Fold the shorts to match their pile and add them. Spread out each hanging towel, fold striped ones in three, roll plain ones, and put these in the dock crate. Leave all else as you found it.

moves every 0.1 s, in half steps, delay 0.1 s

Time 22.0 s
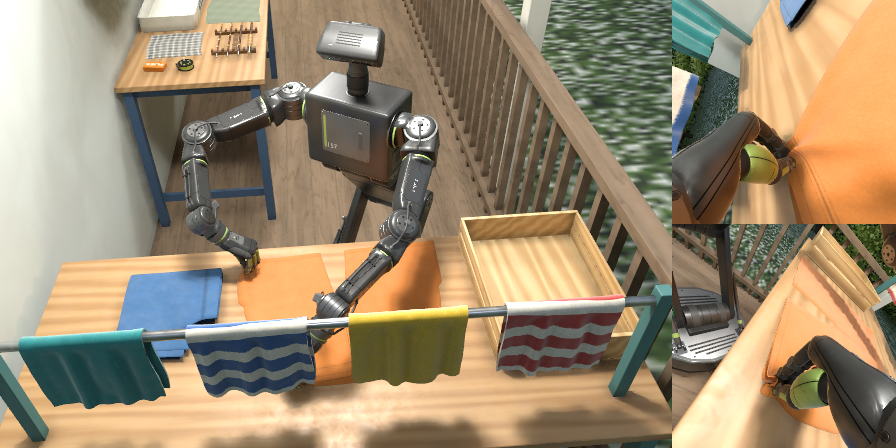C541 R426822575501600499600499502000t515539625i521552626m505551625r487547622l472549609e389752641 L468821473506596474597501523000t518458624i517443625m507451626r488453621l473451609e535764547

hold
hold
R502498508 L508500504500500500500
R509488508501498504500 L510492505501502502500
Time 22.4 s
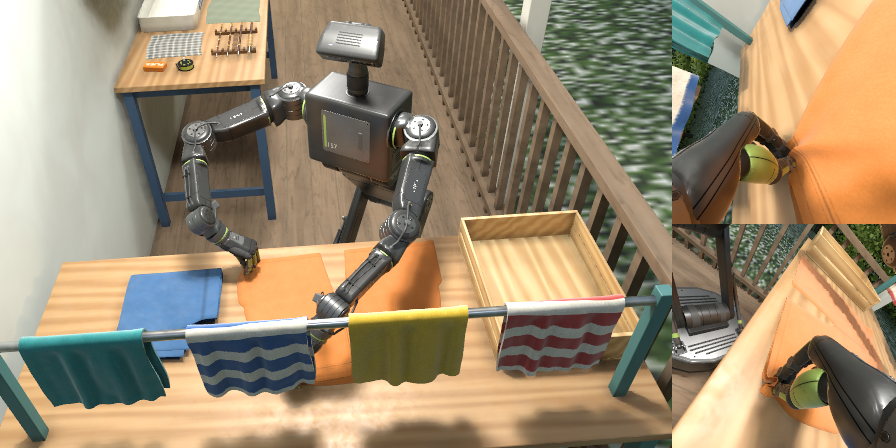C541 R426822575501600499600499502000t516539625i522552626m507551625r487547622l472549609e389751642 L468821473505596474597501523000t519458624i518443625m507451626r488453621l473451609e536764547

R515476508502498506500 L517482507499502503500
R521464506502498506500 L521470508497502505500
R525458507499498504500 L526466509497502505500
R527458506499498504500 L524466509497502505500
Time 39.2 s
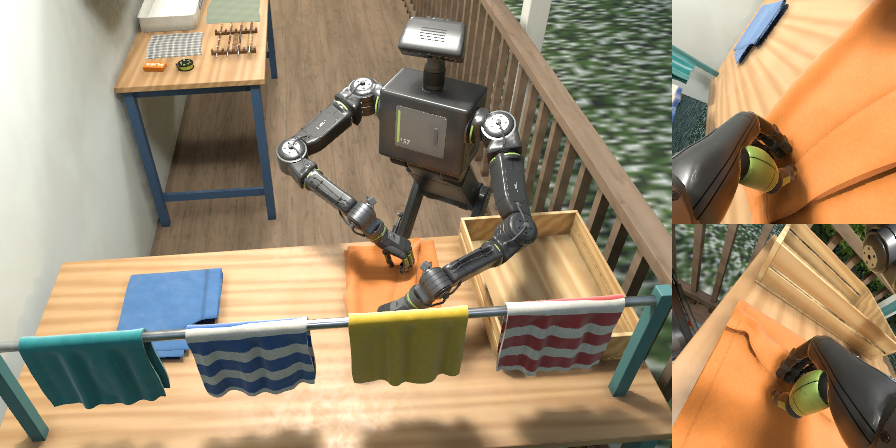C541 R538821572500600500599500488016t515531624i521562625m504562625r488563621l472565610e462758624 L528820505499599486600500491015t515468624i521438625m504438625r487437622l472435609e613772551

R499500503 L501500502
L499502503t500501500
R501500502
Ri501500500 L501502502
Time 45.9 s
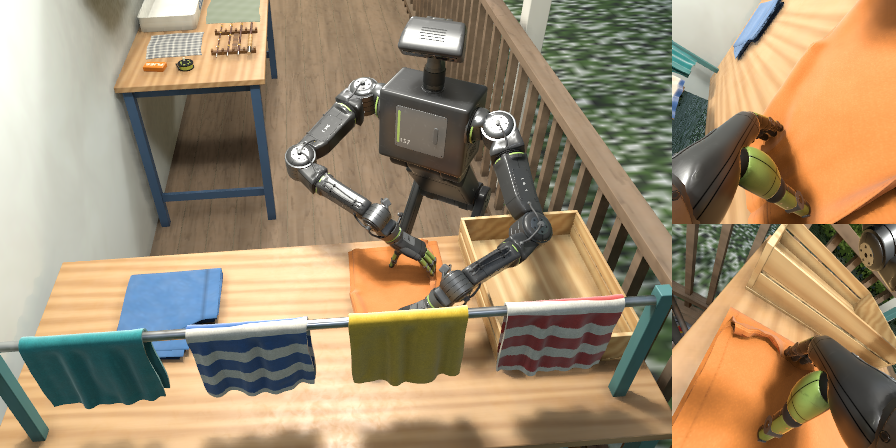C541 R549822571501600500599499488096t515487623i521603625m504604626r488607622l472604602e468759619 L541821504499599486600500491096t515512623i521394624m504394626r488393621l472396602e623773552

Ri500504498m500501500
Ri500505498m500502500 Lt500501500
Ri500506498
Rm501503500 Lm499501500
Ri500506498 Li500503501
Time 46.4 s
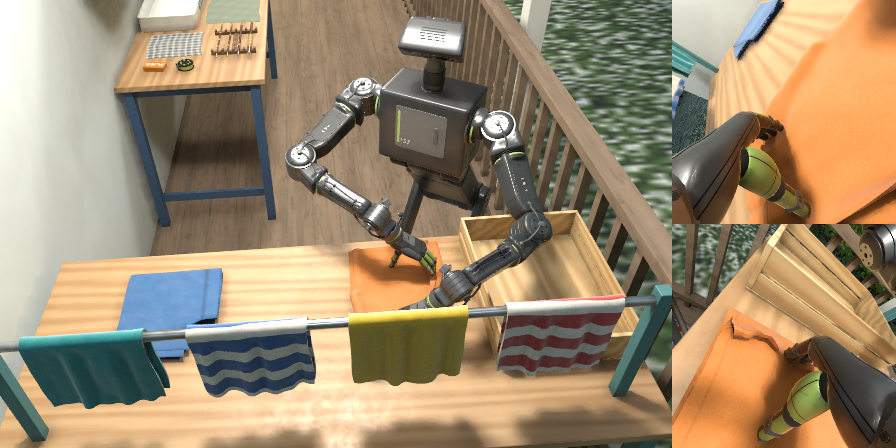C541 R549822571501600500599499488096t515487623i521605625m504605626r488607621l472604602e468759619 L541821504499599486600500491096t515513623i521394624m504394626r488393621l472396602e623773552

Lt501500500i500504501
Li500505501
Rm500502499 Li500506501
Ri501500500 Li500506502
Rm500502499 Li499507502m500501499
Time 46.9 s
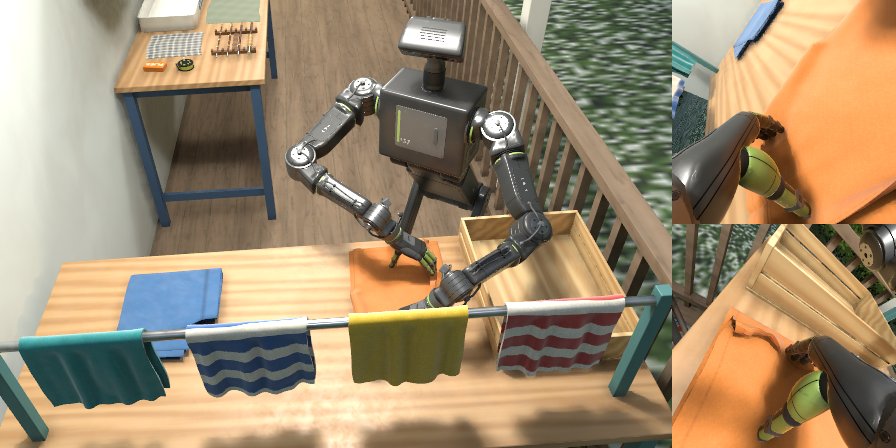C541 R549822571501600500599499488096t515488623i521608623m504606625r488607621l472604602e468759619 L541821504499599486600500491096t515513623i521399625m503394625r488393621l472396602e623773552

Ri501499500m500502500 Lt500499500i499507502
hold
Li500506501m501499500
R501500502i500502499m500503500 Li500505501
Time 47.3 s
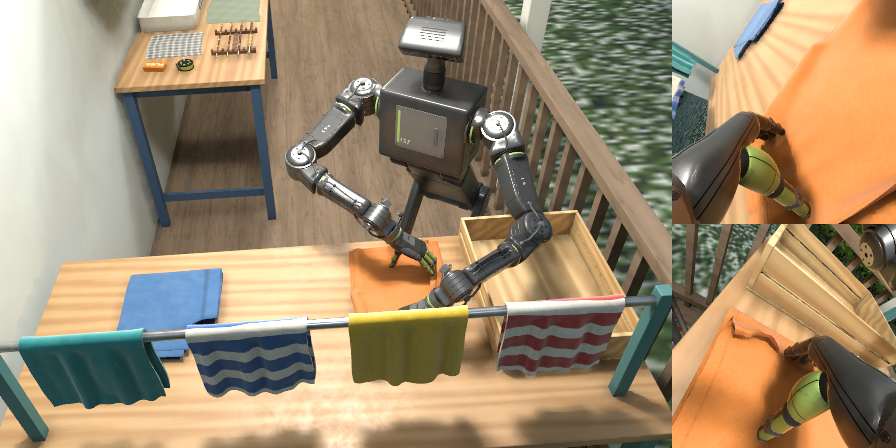C541 R549822571501600500599499488096t515488623i521604625m504606625r488607621l472604602e468759619 L541821504498599486600500491096t515512623i520403626m504394625r488393621l472396602e623773552

Li500505501m500499501
hold
Ri500504499
hold
Ri500504499
hold
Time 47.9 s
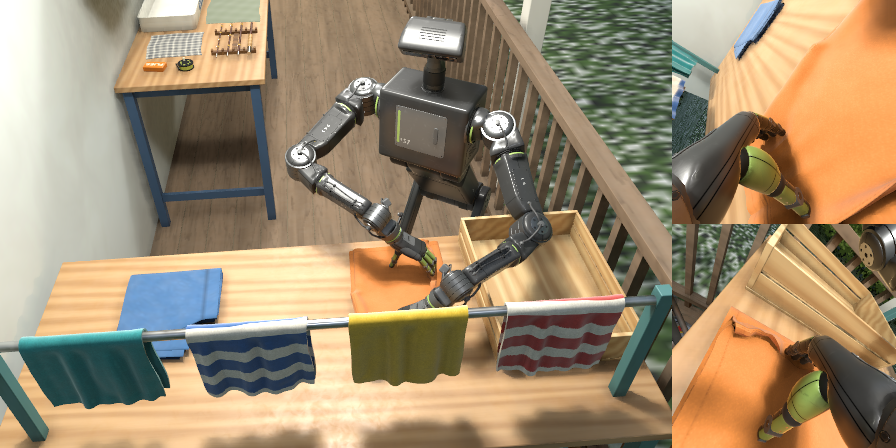C541 R549822571501600500599499488096t515488623i521607624m504607625r488607621l472604602e468759619 L541821504498599486600500491096t515512623i520403626m504394625r488393621l472396602e623773552

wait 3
Ri500501500
hold
Li501504501
hold
hold
Ri500499500
Rm500501499
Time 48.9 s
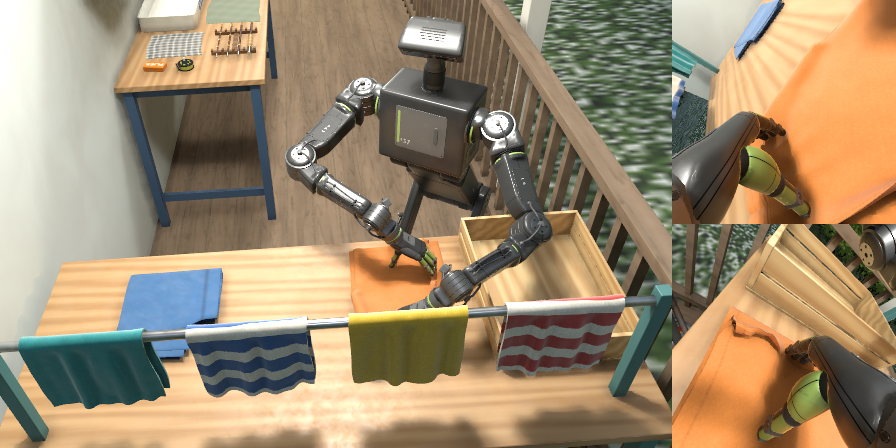C541 R549822571501600500599499488096t515488623i521607624m504607625r488607621l472604602e468759619 L541821504498599486600500491096t515512623i521403626m504394625r488393621l472396602e623773552

Li500503501
hold
Ri500499501
Rm500502501 Li500502500
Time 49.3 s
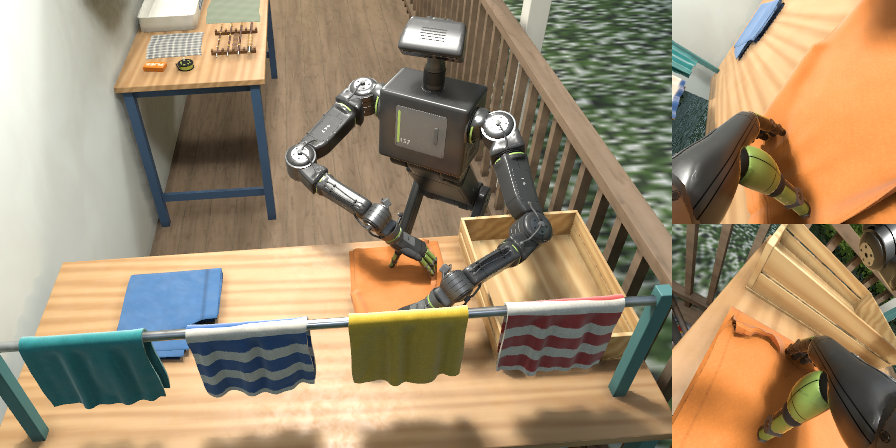C541 R550822571501600500599499488096t515488623i521607623m504606625r488607621l472604602e468759618 L541821504498599486600500491096t515512623i521403627m504394625r488393621l472396602e623773552

R501500502 Li500501500
Li500500499
Ri500499500
Ri500499500
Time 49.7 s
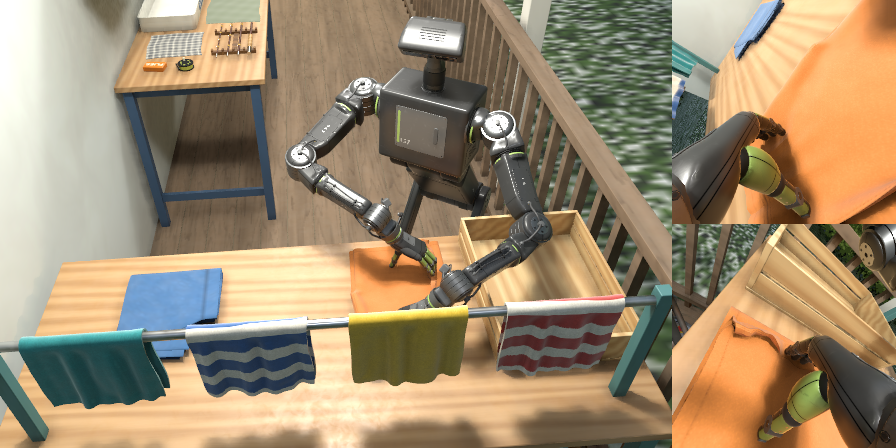C541 R550822571501600500599499488096t515488623i521606624m504606626r488607621l472604602e468759618 L541821504498599486600500491096t515512623i521402626m504394625r488393621l472396602e623773552

Li500501501
Li500502501
Li500503501
Ri500498500
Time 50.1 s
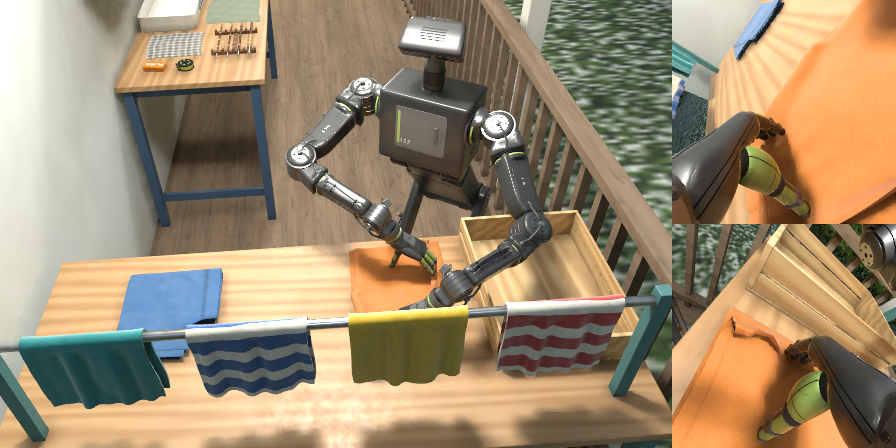C541 R550822571501600500599499488096t515488623i521605624m504606626r488607621l472604602e468759618 L541821504499599486600500491096t515512623i521402626m504394625r488393621l472396602e623773552

Ri500497501m501502499
Ri500496501
Ri500496501 Li500502500
Ri500495501
Ri500495501m500502500
Ri500495502
Ri500494502
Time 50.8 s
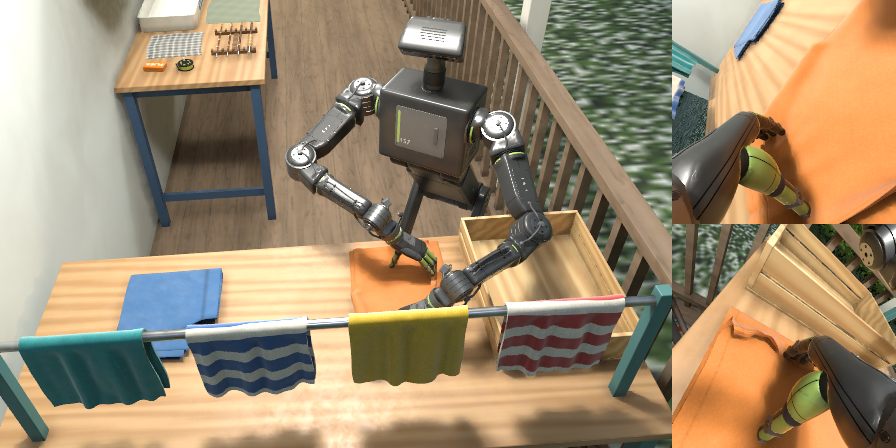C541 R550822571501600500599499488096t515487623i521599626m504606625r488607621l472604602e468759618 L541821504499599486600500491096t515512623i521402626m504394625r488393621l472396602e623773552

Li500503501
Li500504501
Lm501500500
Ri500498500
hold
Ri499499500 Li500504501
hold
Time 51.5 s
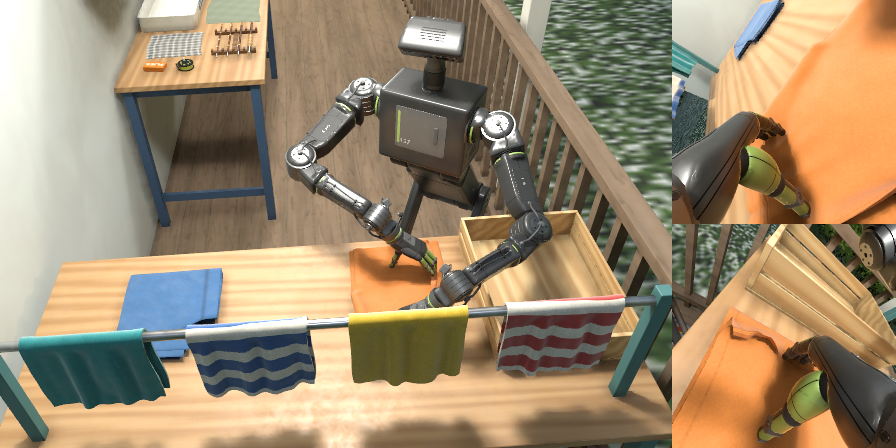C541 R550822571501600500599499488096t515487623i520597626m504606625r488607621l472604602e468759618 L541821504498599486600500491096t515512623i521403626m504394625r488393621l472396602e623773552

Rm500503500 Lm499500500
R501500502499500504500i500499500 L501498502
R507496502499500509500m500503500 L501494502
R515492502500500515500 L501488502
R527490500499500517500 L501480502
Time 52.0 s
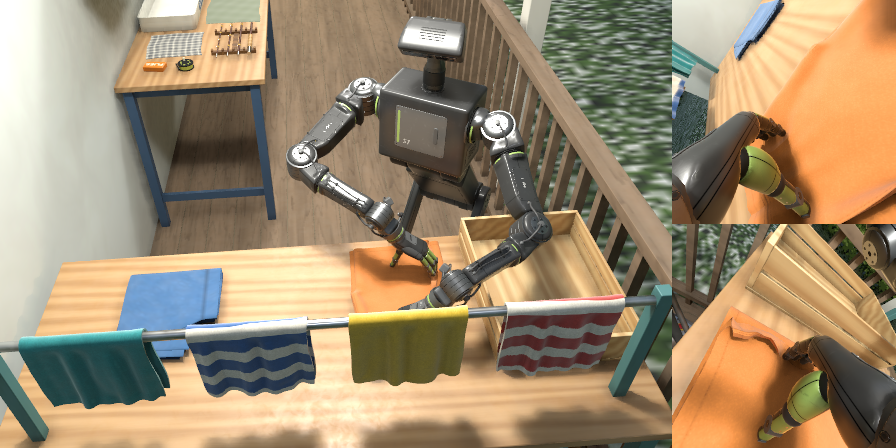C541 R551821571496600500599504488096t515487623i520596626m504606625r488607621l472604602e470756616 L541820504499599486600500491096t515512623i521405627m504394625r488393621l472396602e624772552

R535490499498500513500 L501474502i501501500
R534486500500500508500 L499466503i500491498
R525480501i500499500 L497462505i500488497
R517474501i500506499 L499460509
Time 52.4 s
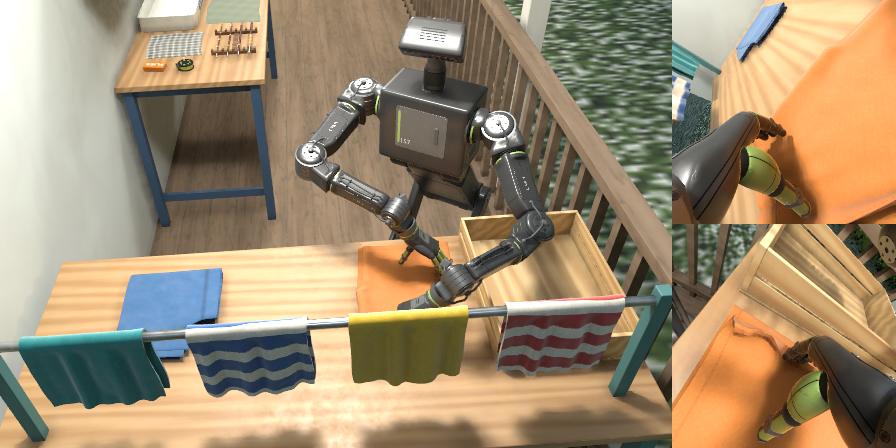C541 R557818570489599500599511488096t515487623i520596626m504608625r488607621l472604602e476753611 L541814504499599486600500491096t515512623i521399625m503394625r488393621l472396602e624770551

R509470501499500498500i501509498m500499500e503482495 L499460509
R502466499498502494500i501509498m500498500e496482499 L499460509500496500500
R496464499500504494500 L497464509500492500500i500499500
R491462499500506494500 L498466507500490500500
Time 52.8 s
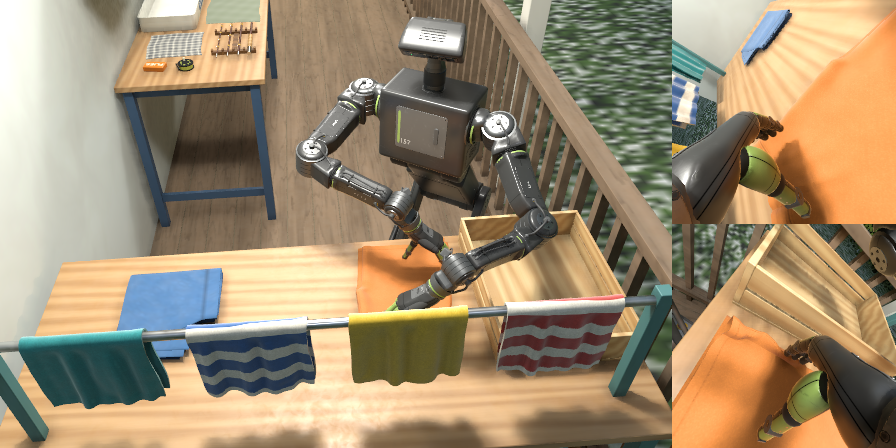C541 R558812569492600500599508487096t515488623i521605624m504607625r488607621l472604602e475749611 L541806505499599486600500494096t515512623i521394624m503394625r488393621l472396602e626767550

R491462499500506494500m500499500 L500468506500492500500
R489462499500504494500 L500470506500492500500
R489462499499504496500 L500472506500494500500
R490460501499504496500 L498472507500494500500
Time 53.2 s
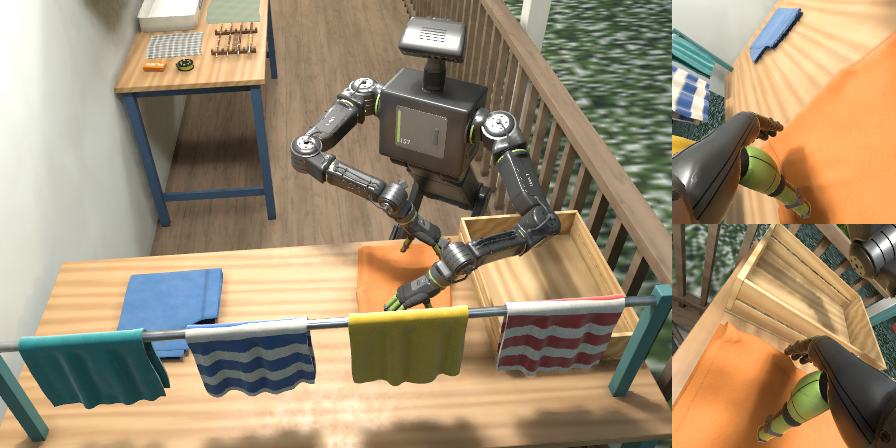C541 R556803569496600499598504482096t515488623i521606624m504606625r488607621l472604602e472746613 L541800506500599486600500501096t515512623i521394624m503394625r488393621l472396602e627765550

R490462501501504496500 L498472507500494500500
R487462500 L498472507500494500500
R487464500501502497500 L499474504500494500500
R491472499499502496500 L499480504
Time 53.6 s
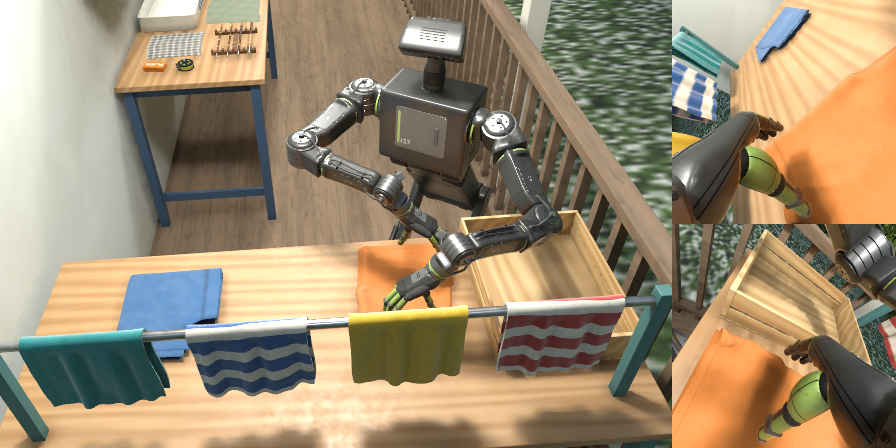C541 R554796568498600500598502481096t515488623i521606624m504606625r488607621l472604602e469744614 L541795507501599486600500505096t515512623i521394624m503394625r488393621l472396602e627763549

R494480500499502498500 L499486504500498500500
hold
L501494502
hold
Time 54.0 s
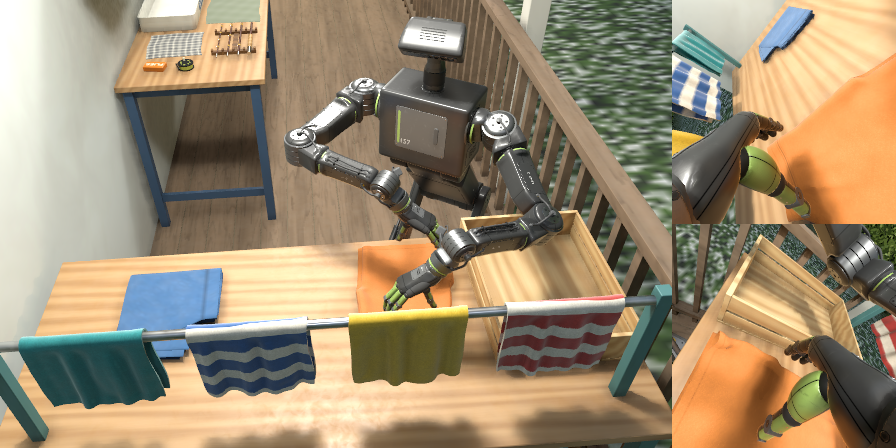C541 R554793568499600500598501480096t515488623i521606624m504606625r488607621l472604602e469743615 L541793507501599486600500506096t515512623i521394624m503394625r488393621l472396602e627763549

hold
hold
R487498500499506498500t500508501i500488501m500491500r500491500l500494503e490492507 L494498506500498500500t500489502i500508502m501508500r500509500l501506503
R473498494499516498500t500512501i500484501m500488500r500488500l501491505e481492514 L490498507502494499500t500485502i500512501m501512500r500512500l501509505
R456496486501524497500t500515501i500486501m500488500r500488500e475496520 L482498510504490501500i500513501m500512500r500512500
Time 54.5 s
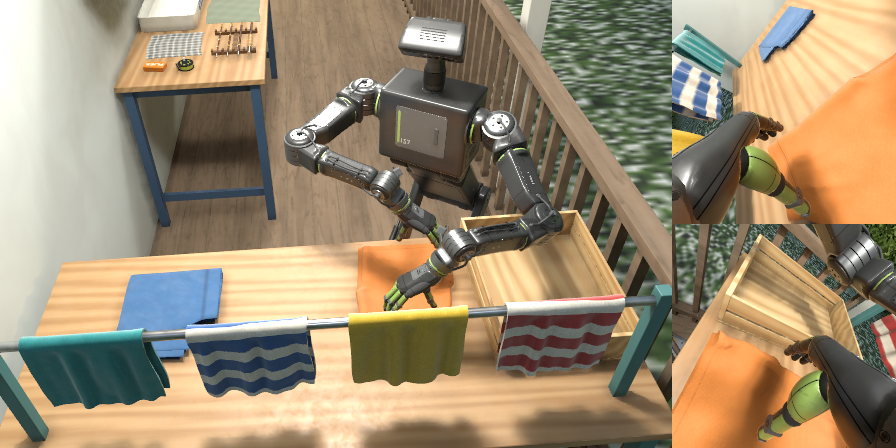C541 R552794567500600500597500476093t515492624i521598625m504602625r488602622l472601604e467742617 L540793507501599487600500507094t515507624i521399625m504398625r488398622l472399604e627763549

R447498485501530497500t500513500i500488500m500488500r500488500l500494503 L479498513505488503500i500510499m500512500r500512500l500506503
R440498481501534497500t500513500i500488500m500488500r500488500l500492503 L477498513505486503500i500511500m500512500r500512500l500508503
R440498483501534497500t500513500i500489500m500488500r500488500l500491502 L479498513505486503500t499498498i500511500m500512500r500512500l500509502
R442498482501534497500t500512500i500488500m500488500r500488500l500490501 L479496513505486503500t500493499i500512500m500512500r500512500l500510501
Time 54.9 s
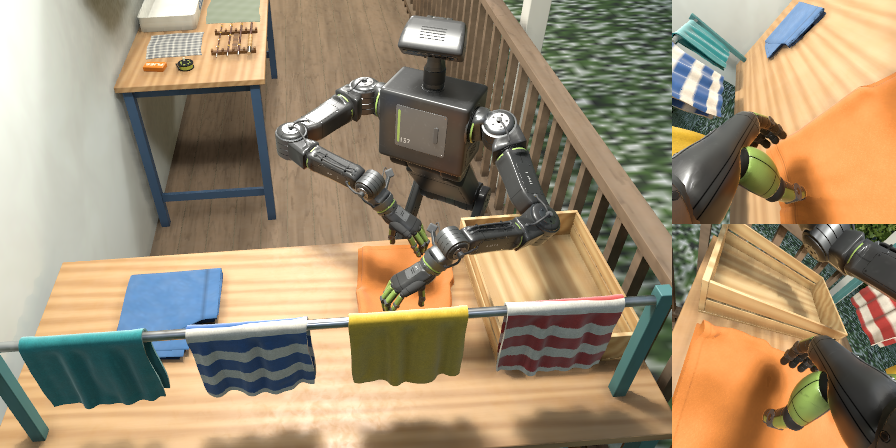C541 R539793563502600501588499452056t515511624i521580625m504584625r488584621l472589609e460741623 L535793510500600491598501518065t515496625i521416626m504416625r488416622l473411609e624763549

R442498482501534497500t500510500i500495500m500488500r500488500l500487500 L479498513504486501500t500491500i500511500m500512500r500512500l500512500
R442496482501534497500t500509500i500495500m500490500r500490500l500488500 L479498513504486501500t500490500i500510500m500511500r500507500l500512500
R442496482501534497500t500502500i500496500m500495500r500495500l500495500e478488524 L479496513505486503500t500489500i500505500m500505500r500505500l500505500
R442498482501532497500t500502500m500497500r500497500l500496500e481486525 L479496513505486503500t500490500i500503500m500503500r500503500l500505500
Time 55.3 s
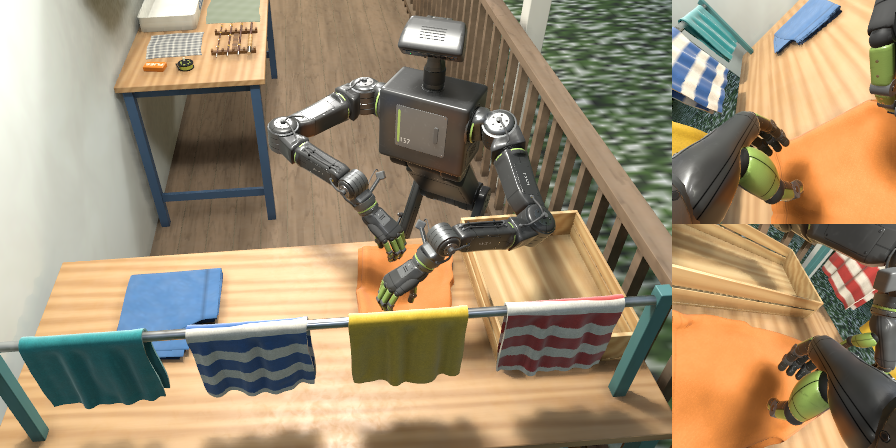C541 R528793559504600502575498434036t515521624i521573626m504572625r488572622l472576609e454739629 L531793512500600495596501527043t515486625i521428626m504428626r488426622l473424609e621764549

R442498480499534498500t500502500e484492522 L478498511505486503500t500498499i500503499m500502499e486498496
R442498482502534499500t501513497i500493498m500496499l500497500e484496522 L479498513505486503500t501487497i500510498m500505498
R442496482501534497500t500504499i500497499m500499499e487494519 L481496512505486503500t500495499i500502500m500501500
R444498482501532497500t500499500i500501500m500501500 L479498513504486501500t501484497i500506499m500503499
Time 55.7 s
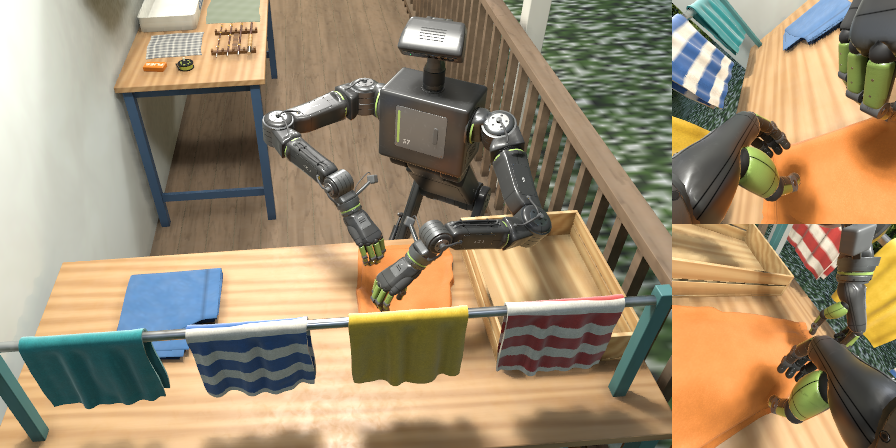C541 R515793554506600502555498417025t516528623i521567625m504569625r488571622l472573609e451737634 L527793514498600499593502538027t516475623i521434624m504432624r488429622l472427609e619763548

R442498482501532497500m500502501 L479500513504486501500t499503501i500495501m500498501
R442496482501534497500m500501501 L478496511505486503500
R444498482502534499500 L480498510505486503500t499508502
R444498482502534499500 L481498512505486503500
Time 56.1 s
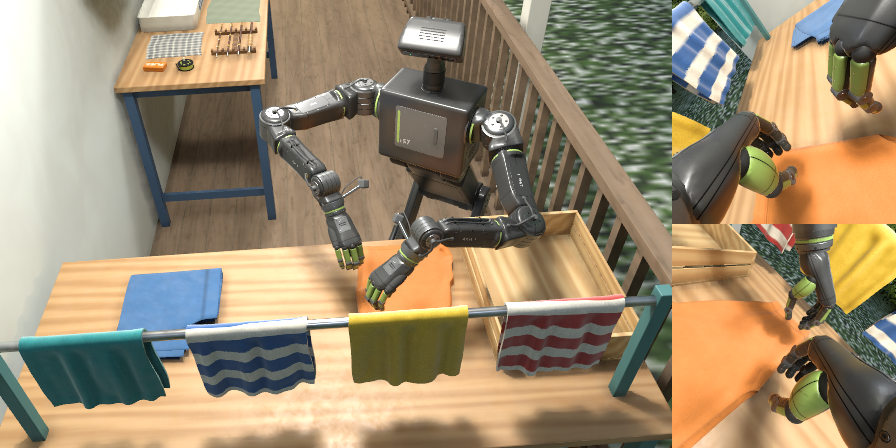C541 R503793550509600501533498405031t515524624i521570625m504571625r488571622l472573609e449737637 L522793516497600503588502547028t515474624i521431625m504431625r488429622l472427609e615764548

R444498482499534498500 L481498512505486503500
R442498482499534498500 L481498512505486503500
R442498482501534497500 L479498513504488501500
R442498482501534497500e503492495 L479498513504488501500
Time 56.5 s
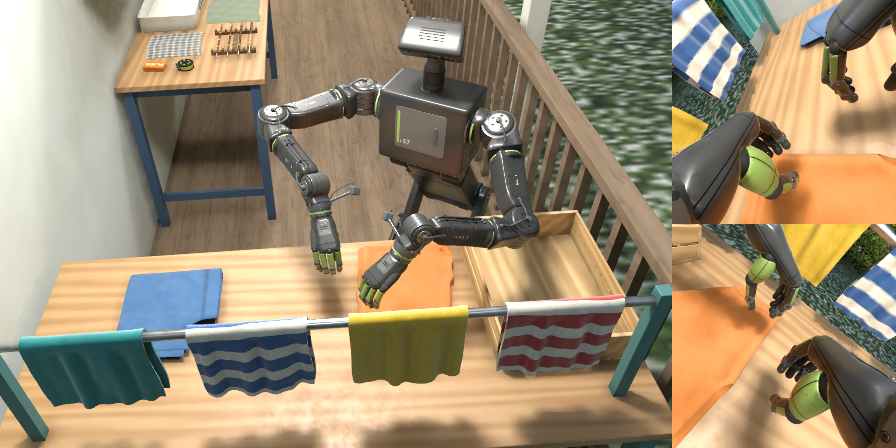C541 R490793545511599499507499400031t515524624i521570625m504570625r488571622l472573609e448737639 L517793519495600506583501556031t515476624i521430625m504430625r488429622l472427609e611765548

R446498481501532497500 L480496510505486503500
R457496484500526500500 L486498509505488503500
R472498492500518500500 L492498507503492501500
R484498497500510500500 L495496506
